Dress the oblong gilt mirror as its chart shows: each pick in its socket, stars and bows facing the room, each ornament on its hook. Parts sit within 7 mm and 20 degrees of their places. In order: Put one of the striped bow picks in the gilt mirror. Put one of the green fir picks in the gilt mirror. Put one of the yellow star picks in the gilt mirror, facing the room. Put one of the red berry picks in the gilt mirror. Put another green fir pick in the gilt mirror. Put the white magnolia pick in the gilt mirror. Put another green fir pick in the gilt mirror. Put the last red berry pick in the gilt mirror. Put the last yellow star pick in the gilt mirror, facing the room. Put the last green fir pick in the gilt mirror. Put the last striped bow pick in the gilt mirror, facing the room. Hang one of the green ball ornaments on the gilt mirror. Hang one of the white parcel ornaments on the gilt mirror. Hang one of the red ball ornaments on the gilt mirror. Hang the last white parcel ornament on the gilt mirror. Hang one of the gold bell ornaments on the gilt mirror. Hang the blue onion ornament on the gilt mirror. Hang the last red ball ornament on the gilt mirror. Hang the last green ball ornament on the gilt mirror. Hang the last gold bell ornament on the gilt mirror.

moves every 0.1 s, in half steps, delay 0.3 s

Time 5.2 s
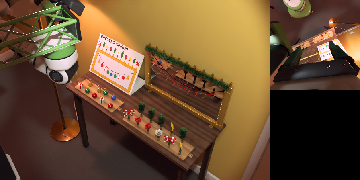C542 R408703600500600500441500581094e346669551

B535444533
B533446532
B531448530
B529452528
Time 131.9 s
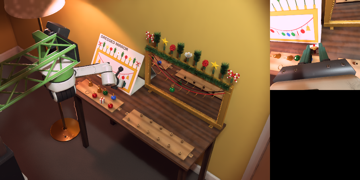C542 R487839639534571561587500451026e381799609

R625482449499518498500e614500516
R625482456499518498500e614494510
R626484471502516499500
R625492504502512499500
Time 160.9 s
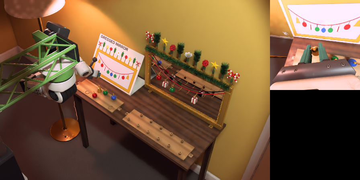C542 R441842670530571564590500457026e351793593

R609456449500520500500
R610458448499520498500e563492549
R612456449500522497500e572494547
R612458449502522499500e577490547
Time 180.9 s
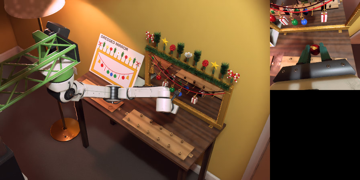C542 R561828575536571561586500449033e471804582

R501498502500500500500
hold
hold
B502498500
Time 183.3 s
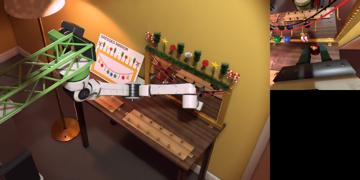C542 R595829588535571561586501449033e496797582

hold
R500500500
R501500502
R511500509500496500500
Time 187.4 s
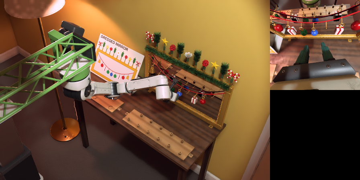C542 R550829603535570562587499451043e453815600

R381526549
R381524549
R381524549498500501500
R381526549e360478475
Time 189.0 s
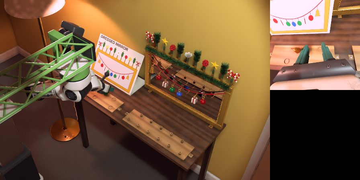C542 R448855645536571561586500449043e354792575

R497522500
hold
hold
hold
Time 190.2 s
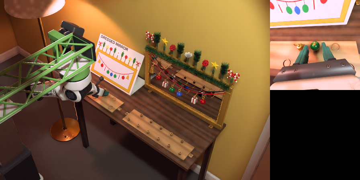C542 R446870653536571561586500450046e358796579

R507510508e509506508
R501504502e501502502
hold
hold
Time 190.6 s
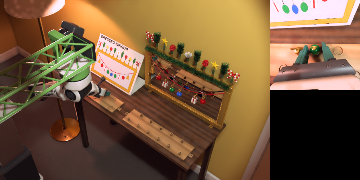C542 R448873656536571561586500450046e361798580

R500498500500500500482
hold
hold
hold
hold
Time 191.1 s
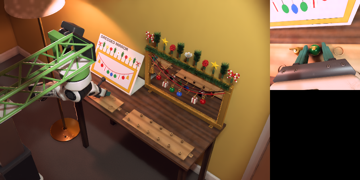C542 R448873656536571561586500450046e361798580

hold
R500494500
R500464500500500500494
R502430499
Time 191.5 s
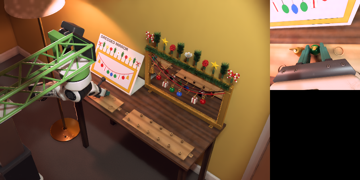C542 R448873656536571561586500450034e361798580

R513410491e484464509
R533408483e492476509
R564426467500502500500e514504517
R592452450500504500500e536532524
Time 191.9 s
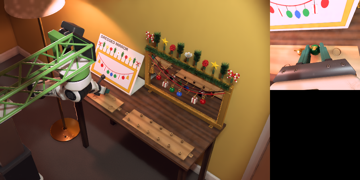C542 R449861655536571561586500450033e358792582

R608472442500506500500e556550531
R611482439501506502500e567554535
R614486439503506500500e578556536
R613486438502504499500e588554535
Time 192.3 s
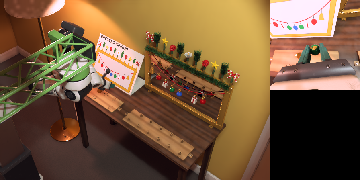C542 R463849648537571560585500448033e365797587

R611484439500504500500e595552534
R611486439500506500500e604548532
R613486438500506500500e611544528
R613486438500506500500e616538522
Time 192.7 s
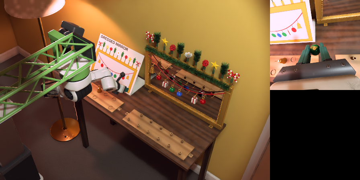C542 R490846633539571559583500444033e384808594

R613486438502504499500e621532515
R611486439502504499500e623526511
R611484439500506500500e624518507
R611484439500506500500e623510502
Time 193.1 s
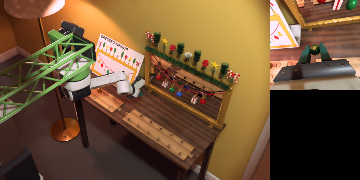C542 R511843621541571557581500441033e408817599

R613486438502506499500e622500498
R614486439502506499500e621492494
R616486448502506499500
R619488464502506499500
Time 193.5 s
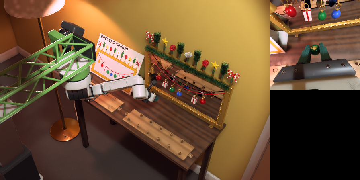C542 R538840607543571556579501438033e436819600

R616494498
R611500531499504498500
R586504548
R555504545500502497500
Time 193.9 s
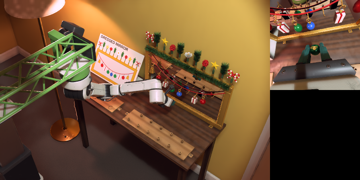C542 R560838599545571555577501436033e461813598

R525502532
hold
hold
hold
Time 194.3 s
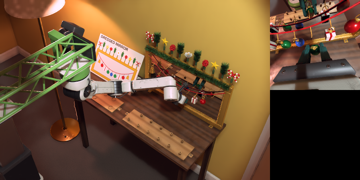C542 R576839607546571554576500435033e469808598

hold
hold
R508500512
R515500521
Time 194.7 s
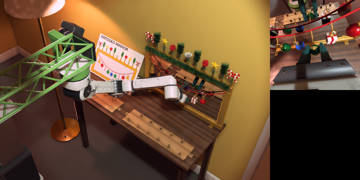C542 R576839608546571554576500435033e469808599

R520504523
R516508518
R512510514
R509512511
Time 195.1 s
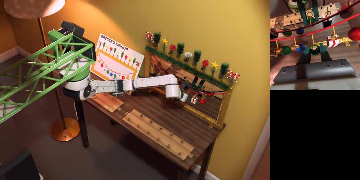C542 R579840611546571554576500435033e471806599

R505508506
hold
hold
hold
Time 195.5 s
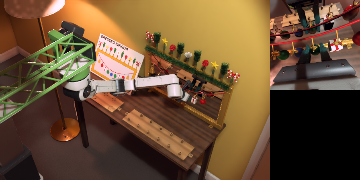C542 R581842614546571554576500435033e472806599

R500500500500500500510
hold
hold
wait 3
R490484488
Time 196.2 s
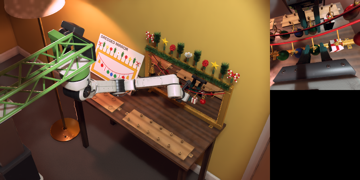C542 R581842614546571554576500435043e472806599

R473460468
R450446464
R428450472
R404468496500496500500
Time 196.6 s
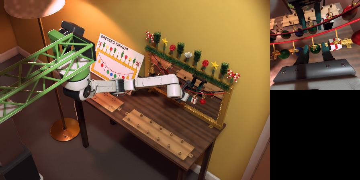C542 R578838611546570554576500435043e470806599

R385494520498494501500
R375510539500492503500
R372516547501492502500
R372518547500492500500e373536490
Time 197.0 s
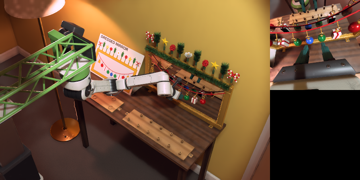C542 R559832609546570554577499436043e455811603

R372520547498492501500e372530480
R372520547498492501500e373518478
R372518547501492502500e372508473
R372518547501492502500e370500469
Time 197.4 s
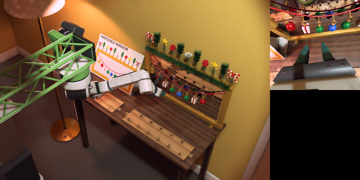C542 R532835619542570557580500440043e428818602

R372518547498492501500e372488465
R370520548498492501500e374478461
R372520547500492500500e378470457
R372520547500492500500e386462453
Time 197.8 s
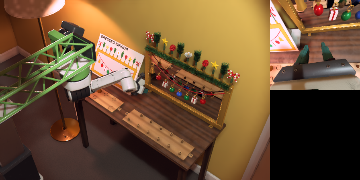C542 R501840630539570560584500446043e400818595

R373518546498492501500e393456449
R373518546498492501500e402452447
R374518547500492500500e412448446
R373518548500492500500e420446447
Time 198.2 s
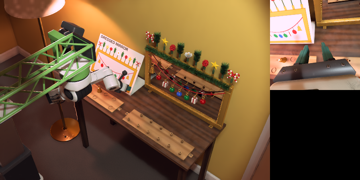C542 R477843639536570562587500450043e375810585

R373518546498492501500e429444451
R379528543500494500500e442450454
R389544540500496500500e457460463
R414556532500496500500
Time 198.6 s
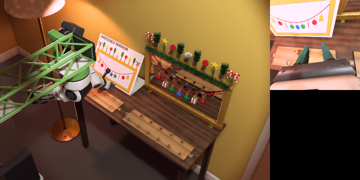C542 R447848650531571563590500456043e358799574

R453558516
R484546506
R496522501
hold
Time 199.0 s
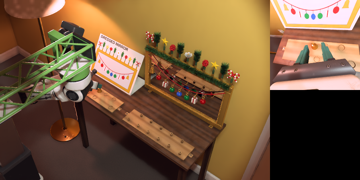C542 R432858655530571564591500457043e352794568

hold
hold
R506514513500502500509
R514530525500506500500
R516536528e520510533
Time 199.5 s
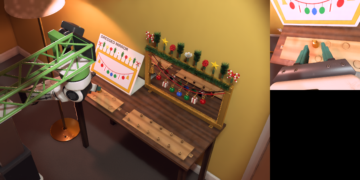C542 R432861656530571564591500457043e352795568

R512530526500502500500e522514526
R512526524e521514521
R510522521e518512518
R506512510e511508509
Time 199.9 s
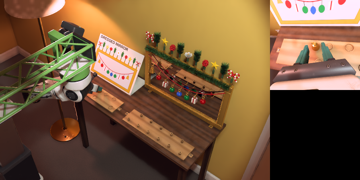C542 R435868661532571563589500455052e356796574

Re503502503
hold
R500500500
R500500500500500500467
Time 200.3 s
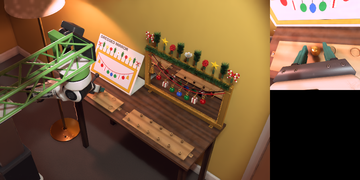C542 R436871664532571563589500455052e359798577

hold
hold
hold
hold
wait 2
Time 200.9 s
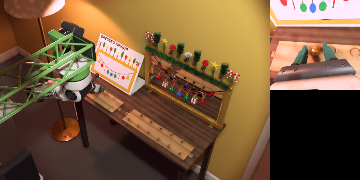C542 R436871664532571563589500455046e359798577

hold
hold
hold
R500492500500500500492
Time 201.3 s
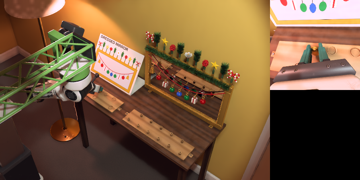C542 R436871664532571563589500455026e359798577

R500462500
R503430497e483470502
R521412487e484474500
R542412475e493484504
R570430459500502500500e511510509
R592452445e530536514
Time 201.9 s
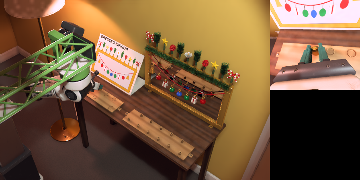C542 R437861664532571563589500455026e356793577

R606468436e545552519
R607472434e556554526
R607476434500502500500e567554532
R607476434e577552537
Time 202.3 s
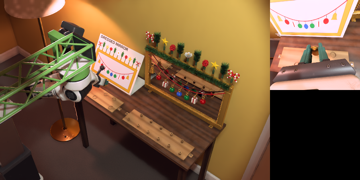C542 R453848654533571563589500454026e361799580

R609476433e586552539
R607476432e598550540
R606476433500502500500e608546537
R607476434e617542532
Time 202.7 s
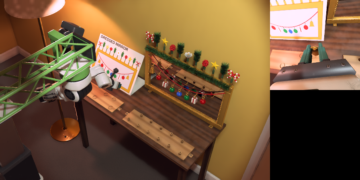C542 R476842640533571562588500453026e377810587

R607476434e624538528
R607476432e629530521
R607476432501502502500e632522516
R607476434e634512512
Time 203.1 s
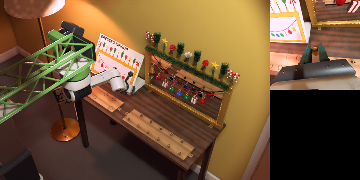C542 R499837625534571562588500453026e402819594

R607476434502502499500e633504507
R607474432
R607474432
R609476433500502500500
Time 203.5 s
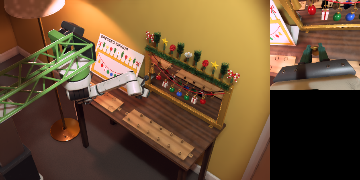C542 R524832610533571562588501452026e431822597

R609476433500504500500
R607476432
R607474432
R607474432
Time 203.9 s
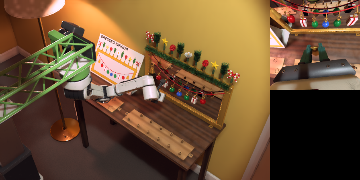C542 R545827597534571562587501452026e459816596

R606474433500504497500
R608476436
R612478443
R617480458
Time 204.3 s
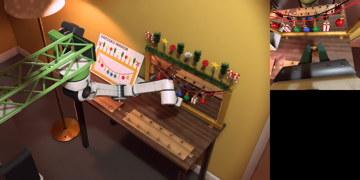C542 R568822583534571562587501451026e483807588

R615488493
R610496530
R584502546
R555502545
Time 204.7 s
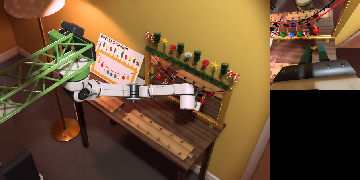C542 R595818572535571561587501450026e502794576

R527502532
hold
hold
hold
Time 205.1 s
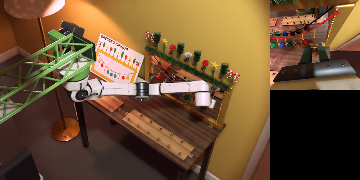C542 R607818580535571561587500450026e508786572

hold
hold
R500498503
R498498504
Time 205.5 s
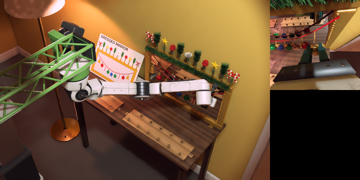C542 R608819581536571561586500449026e507787572

hold
R500500500
hold
hold
R508500509
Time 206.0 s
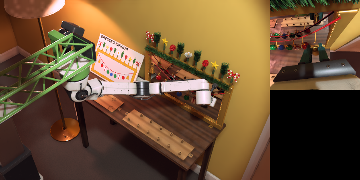C542 R608819581536571561586500449026e507787572

R517502520
R520506520500502500500
R516508515
R510512512
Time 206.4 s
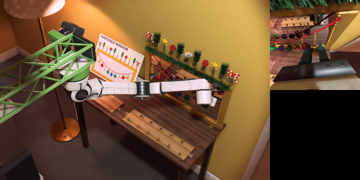C542 R610819584536571561586500450026e508785572

R508512509
R504508505
R501502502
hold
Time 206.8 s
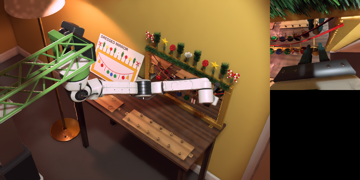C542 R612822586536571561586500449026e509784570

hold
hold
hold
R500500497
hold
hold
R500502500
hold
R500502500500500500517
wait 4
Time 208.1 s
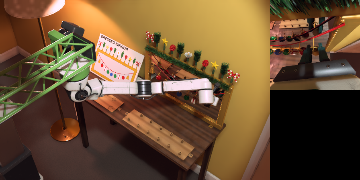C542 R613822586536570561586500449026e509784570

hold
hold
hold
R497492497
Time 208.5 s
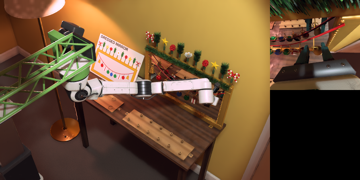C542 R613822586536571561586500449043e509784570

R486472478
R471448454
R453438430
R439442413
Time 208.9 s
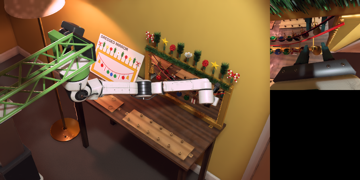C542 R611818583536571561586500449043e509784571

R426458405
R422472406
R436484426
R456490446e504490499
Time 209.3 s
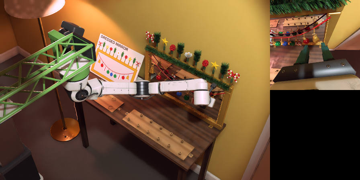C542 R599808567537570561586499448043e507787572

R471494467e513452521
R484496485e511456519
Re505480509
hold
